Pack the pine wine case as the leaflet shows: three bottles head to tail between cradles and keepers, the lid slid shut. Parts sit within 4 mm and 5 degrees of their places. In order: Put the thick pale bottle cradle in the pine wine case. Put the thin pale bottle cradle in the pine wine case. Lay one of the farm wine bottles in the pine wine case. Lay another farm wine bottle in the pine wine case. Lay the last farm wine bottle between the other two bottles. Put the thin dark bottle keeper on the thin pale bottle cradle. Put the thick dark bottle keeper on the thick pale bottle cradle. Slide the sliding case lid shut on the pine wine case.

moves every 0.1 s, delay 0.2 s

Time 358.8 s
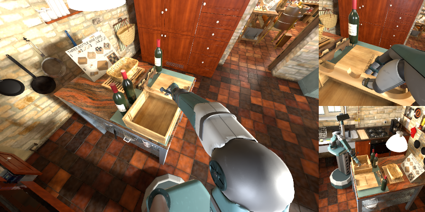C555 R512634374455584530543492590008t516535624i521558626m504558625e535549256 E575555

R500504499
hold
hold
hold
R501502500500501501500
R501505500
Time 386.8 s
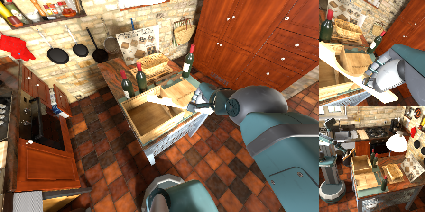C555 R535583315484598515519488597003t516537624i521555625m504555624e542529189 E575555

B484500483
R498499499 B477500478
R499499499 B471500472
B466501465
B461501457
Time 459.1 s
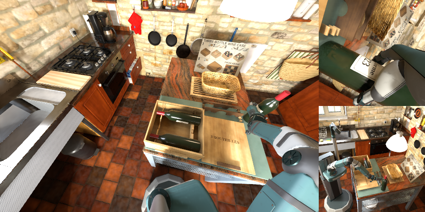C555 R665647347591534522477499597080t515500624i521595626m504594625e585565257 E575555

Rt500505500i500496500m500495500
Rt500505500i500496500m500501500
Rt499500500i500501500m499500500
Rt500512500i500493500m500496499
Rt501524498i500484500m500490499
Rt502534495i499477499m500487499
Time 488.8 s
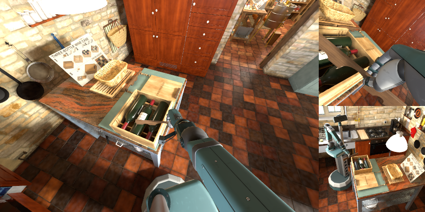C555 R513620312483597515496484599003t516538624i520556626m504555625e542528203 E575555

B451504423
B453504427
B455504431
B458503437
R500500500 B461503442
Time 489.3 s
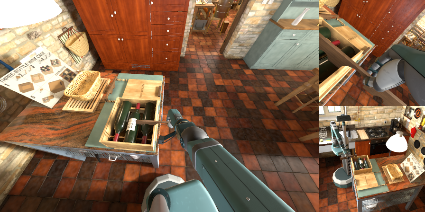C555 R513620312483597515496484599003t516538624i520556626m504555625e542528202 E575555

B465503446
B469502452
B473502460
R500500500 B477502465
R500500500 B482502472
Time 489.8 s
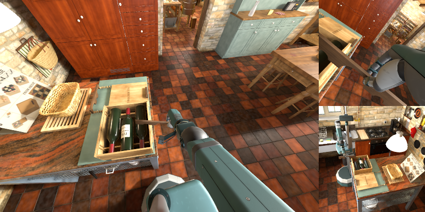C555 R512620312483597515496484599003t516538624i520556626m504555625e542528202 E575555

B486501480
B491501487
R499500500 B496501493
B493501500
B481501507
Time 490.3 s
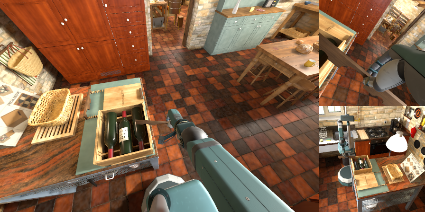C555 R512620312483597515496484599003t516538624i520556626m504555625e542528203 E575555

R498499499 B466501517
B455500528
B450499533
R500500500 B453499531
B463499525
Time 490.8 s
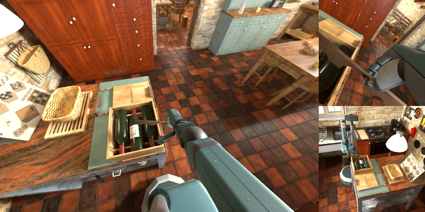C555 R512620312483597515496484599003t516538624i520556626m504555625e542528202 E575555

B478499518
R504500500
hold
hold
R498499500
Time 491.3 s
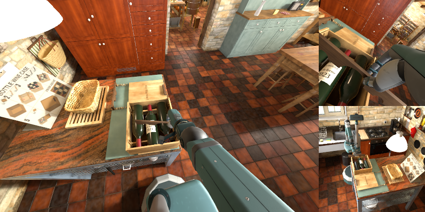C555 R512620312483597515496484599003t516538624i520556626m504555625e542528202 E575555

hold
hold
hold
hold
hold
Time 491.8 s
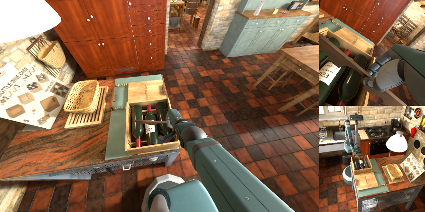C555 R512620312483597515496484599003t516538624i520556626m504555625e542528203 E575555

R495502497499498500500 B500500500
R488505493498496499500
R480509489497493498500
R473512486496491497500
R473517486495490497500
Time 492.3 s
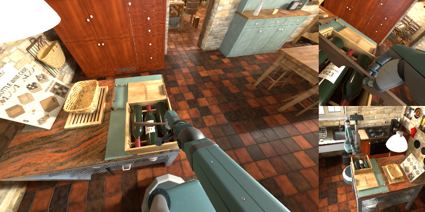C555 R507623309484598512490487599003t516538624i520556626m504555625e542528203 E575555

R476521487496492497500
R484519492498495499500
R493515496
R498508498
hold
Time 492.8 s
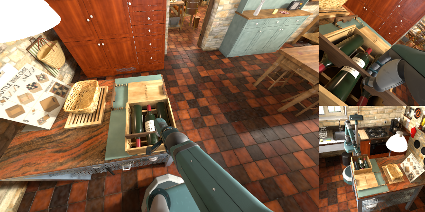C555 R498632304487599505478493597003t516538624i520556626m504555625e539528209 E575555

R499500500
R499500500
hold
R499502499500499500500
R498504499
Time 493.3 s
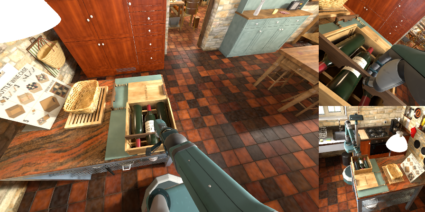C555 R498633304487599505478492597003t516538624i520556626m504555625e539529210 E575555

R498505499500499500500
R499506500
R500506500
R500506500
hold
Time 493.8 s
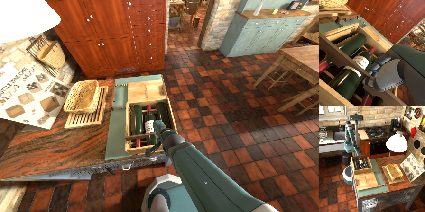C555 R497636304488599505477492597003t516538624i520556626m504555625e538529212 E575555

hold
hold
R502498500500500500500
R503496500
R503497500
R503500500500501500500
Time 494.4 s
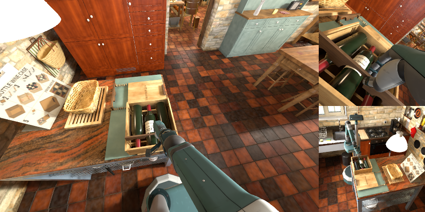C555 R497637304488599505477492597003t516538624i520556626m504555625e538529212 E575555

R501502500500500500500
R499503500
R499502499
hold
hold
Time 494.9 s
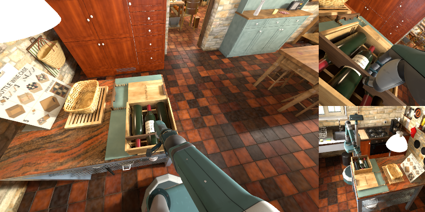C555 R498637304488599505477492597003t516538624i520556626m504555625e538529212 E575555

hold
R500502500500499499500
R499504500
R499506500500499499500
R500507500
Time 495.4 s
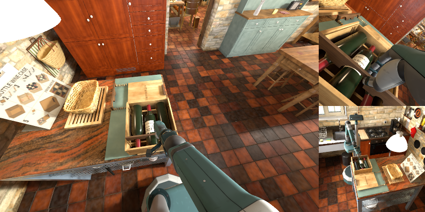C555 R498638304488599505476492597003t516538624i520556626m504555625e538529213 E575555

R500506500
R500505500
R501504500
hold
hold
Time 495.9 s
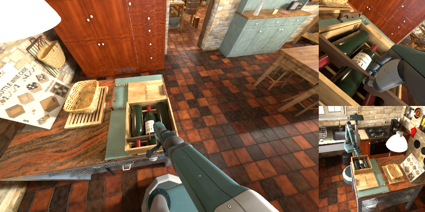C555 R497641304489599505475493597002t516538624i520556626m504555624e537529216 E575555

hold
R500499501
R500498503
R500498504
R500500503
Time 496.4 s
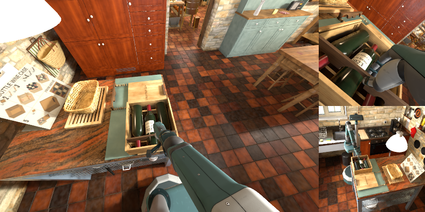C555 R497641304489599505475493597002t517538624i520556626m504555624e537530216 E575555

R501500499
R501500496
R501500495
R502500495
R501501498
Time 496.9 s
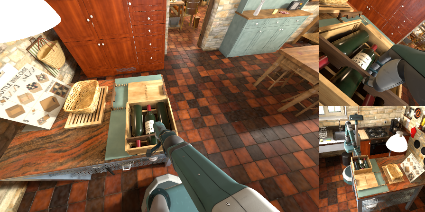C555 R497641304489599505475493597002t517538624i520556626m504555625e537529215 E575555

R500501502
hold
R501501501
hold
R501500500
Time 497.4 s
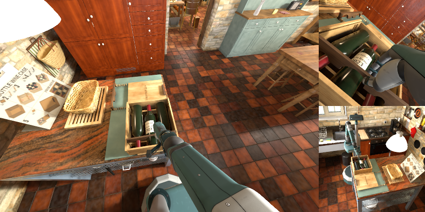C555 R497641304489599505475493597002t517538624i520556626m504555625e537530216 E575555

R501499500
R501496500500501501500
R501492499
R501491499500501501500
R500491500
R500494500
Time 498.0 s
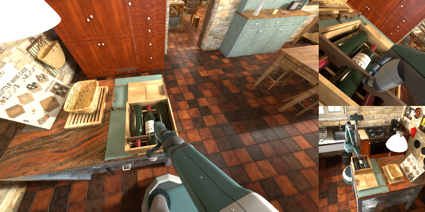C555 R497638304488599505476492597002t517538624i520556626m504555625e537529213 E575555

hold
hold
hold
R499501500500499499500
R499502500500498498500
R499504500500498499500
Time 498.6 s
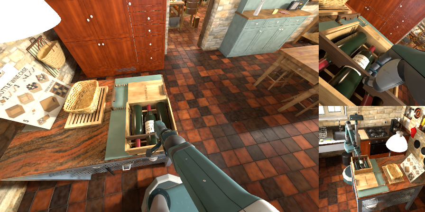C555 R497637304488599505476492597002t517538624i520556626m504555625e538529213 E575555

R499507500
R500508500
R500507499
hold
R500501500
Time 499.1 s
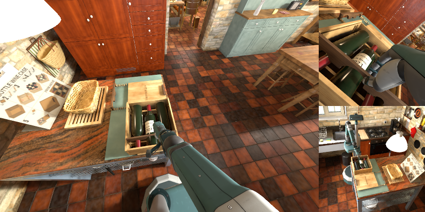C555 R497641304489599505474493596002t517538624i520556626m504555625e537529215 E575555

hold
hold
R500498502
R500497503
R500499503
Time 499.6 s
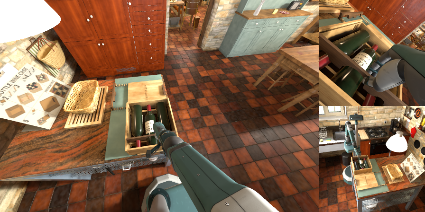C555 R497641304489599505474493596002t517538624i520556626m504555625e537530216 E575555

R500500502
R500500499501500500500
R501500496
R501500494500500500500
R501500495
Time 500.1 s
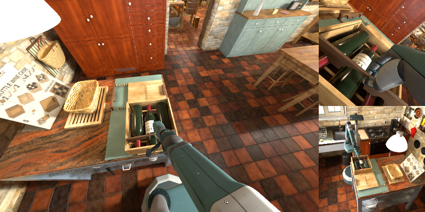C555 R497640304489599505474492596002t516538624i520556626m504555625e537530216 E575555

R500500499
R499501503
hold
hold
hold
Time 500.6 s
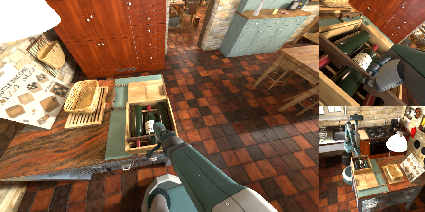C555 R497641304489599505474492596002t516538624i520556626m504555625e537530216 E575555

hold
hold
R501496500
R501492499500501501500
R501491499499502502500
R501491499499502501500
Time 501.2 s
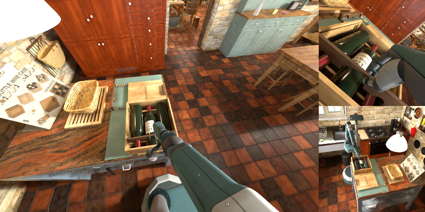C555 R497640304489599505474492596002t516538624i520556626m504555625e537529214 E575555

R501495499500501501500
R500498500
hold
hold
hold
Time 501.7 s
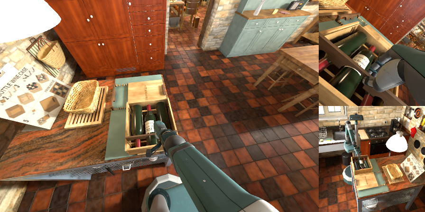C555 R497637304488599505477492597002t516538624i520556626m504555625e538529212 E575555

hold
hold
R500497499
R500493499
R500491500
R500491500
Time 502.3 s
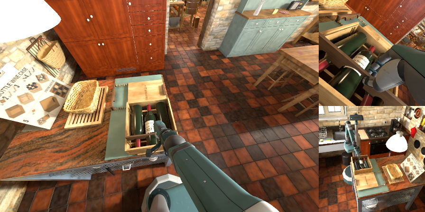C555 R497636304488599505477492597002t516538624i520556626m504555625e538529211 E575555

R500492500
R500492500
hold
R500498500
hold
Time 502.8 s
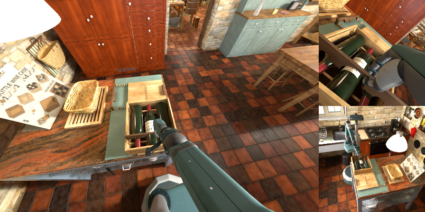C555 R497632304488599505477492597002t516538624i520556626m504555625e539528209 E575555

hold
R500497499
R500494499
R500493500
R500493500
hold
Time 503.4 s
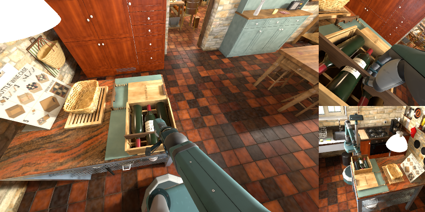C555 R497630304488599505477492597002t516538624i520556626m504555625e540528207 E575555

hold
hold
B501500500
B508500500
B518500500
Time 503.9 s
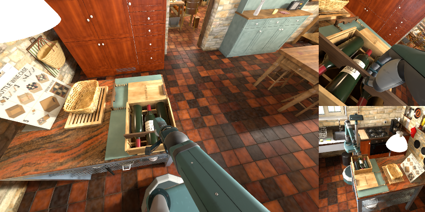C555 R497629304488599505477492597002t516538624i520556626m504555625e540528207 E575555

B522500500
B515500500
hold
hold
hold
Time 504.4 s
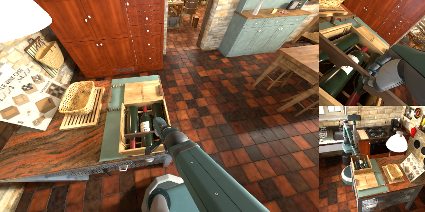C555 R497629303487599505477492597002t516538624i520556626m504555625e539528206 E575555

hold
hold
hold
hold
hold
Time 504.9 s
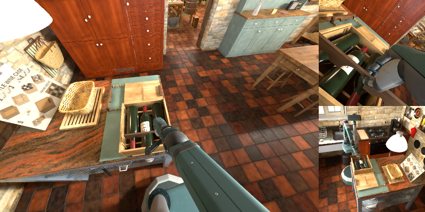C555 R497629304488599505477492597002t516538624i520556626m504555625e540528207 E575555

R497502499
R492505497501499501500
R489507496502499502500
R488507496501499502500
R488507497501499502500
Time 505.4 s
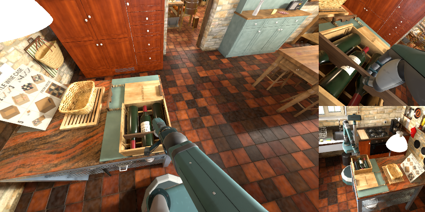C555 R495630303487599506476491597002t516538624i520556626m504555625e540528208 E575555

R490506497501499502500
R494503498
hold
hold
hold
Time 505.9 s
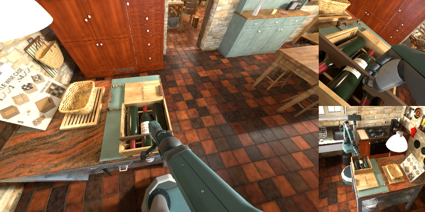C555 R491633302484598507474489596002t516538624i520556626m504555625e538529210 E575555

R500504500
R499507500
R499509500500499500500
R500508500
R500504500
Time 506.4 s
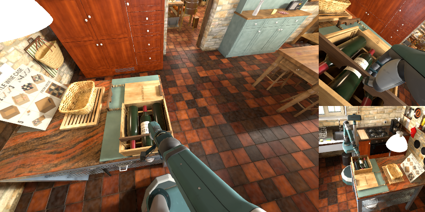C555 R490636302484598507474489596002t516538624i520556626m504555625e537529212 E575555

hold
hold
R500503500
R501506500
R501506500
R500506500
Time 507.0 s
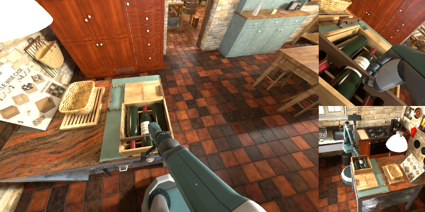C555 R490638302484598507474489596002t516538624i520556626m504555625e536529214 E575555

R500506499
R500505499
R501503500
hold
hold
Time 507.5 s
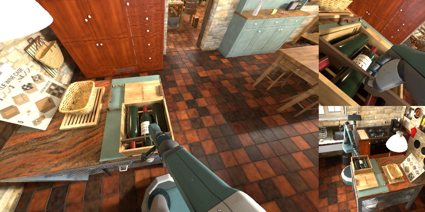C555 R490641302484598507474489596002t517538624i520556626m504555624e536530216 E575555

R501499498
R501499496
R502499496
R501500497
R501500500
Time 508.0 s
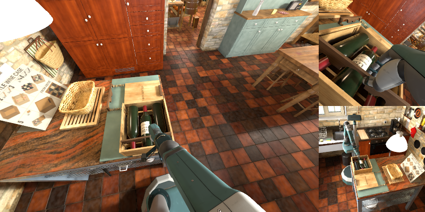C555 R491641301484598507474489596002t517538624i520556626m504555624e536529215 E575555

R501500503
R500500505500501500500
R500501505
R501501501
R501501497
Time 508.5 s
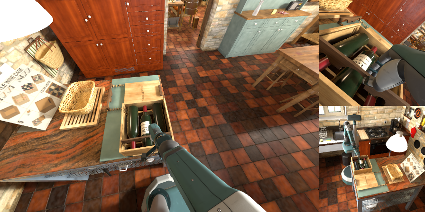C555 R490641302484598507474489596002t517538624i520556626m504555624e536530216 E575555

R501501497500500500500
hold
hold
R501496500
R501492500
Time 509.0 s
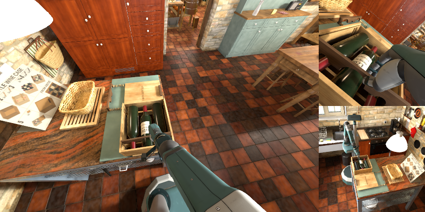C555 R490641302484598507474489596002t517539624i520556626m504555624e536530216 E575555

R501491499
R500491500
R499494500
hold
R500499500
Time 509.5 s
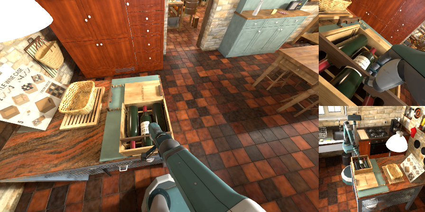C555 R490637302484598507474489596002t517539624i520556626m504555625e537529213 E575555

hold
R500499500
R500497500
R500494500
R500491500
R500490499
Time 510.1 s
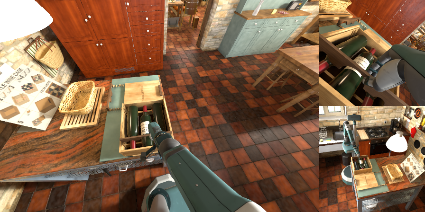C555 R490636302484598507474489596002t517539624i520556626m504555625e537529212 E575555

R500491499
R500493500
R500495500
hold
hold
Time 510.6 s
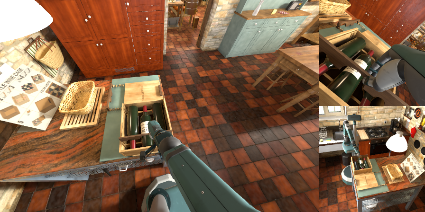C555 R490632302484598507474489596002t517539624i520556626m504555625e539528209 E575555

hold
R500498500
R500494500
R500493500
R500493500
hold
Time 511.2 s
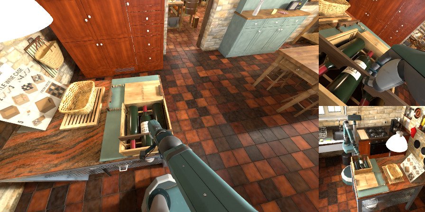C555 R491630302484598507474489596002t517539624i520556626m504555625e539528207 E575555

hold
hold
B503500500
B510500500
B515500500
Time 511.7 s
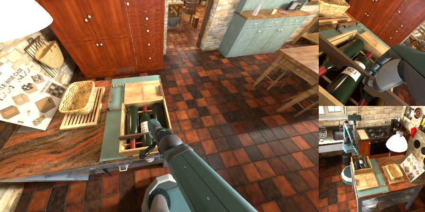C555 R491629302484598507474489596002t517539624i520556626m504555625e540528207 E575555

B512500500
hold
hold
hold
R501499500
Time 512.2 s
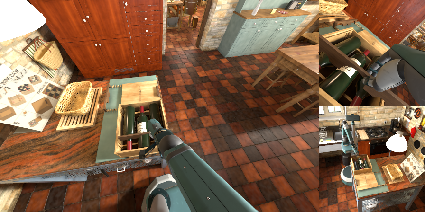C555 R490629302484598507474489596002t517539624i520556626m504555625e539528207 E575555

hold
hold
hold
hold
hold
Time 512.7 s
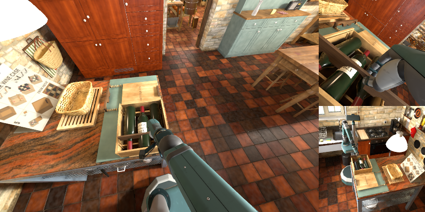C555 R490628302484598507474489596002t517539624i520556626m504555625e540528207 E575555

R499500499
R496504498500500501500
R492509497501499502500
R490511496501499503500
R490510496501500503500
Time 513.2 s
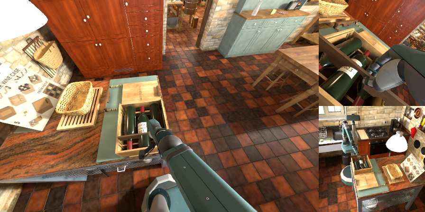C555 R489630301483598507474488596002t517539624i520556626m504555625e539528208 E575555

R494505497
hold
R499500499
hold
hold
